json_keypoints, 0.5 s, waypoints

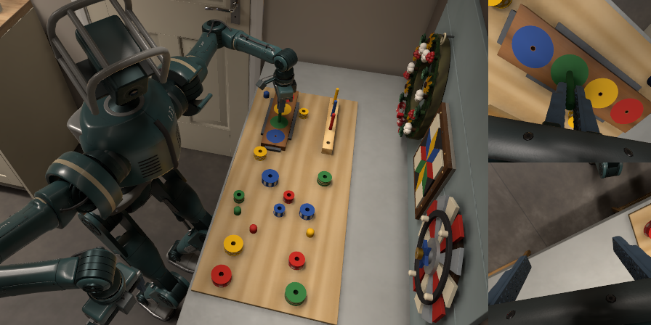R 291 -389 239, 0 0 -100, 0 100 0, 110. L 268 481 109, 0 0 -100, -61 79 0, 11. Base. Camera 660 -532 1121, -30 56 -78, 88 48 0
{"right": {"points": [291.2, -389.4, 359.5, 291.3, -454.4, 239.5, 291.2, -324.4, 239.5]}, "left": {"points": [268.5, 480.8, 228.7, 259.1, 493.1, 108.7, 277.9, 468.6, 108.7]}, "base": [0.0, 0.0, 0.000]}

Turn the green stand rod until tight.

{"right": {"points": [291.2, -389.3, 359.7, 291.2, -454.3, 239.7, 291.2, -324.3, 239.7]}, "left": {"points": [268.3, 480.9, 227.9, 273.3, 489.6, 107.9, 263.4, 472.3, 107.9]}, "base": [-0.2, 0.2, 0.000]}
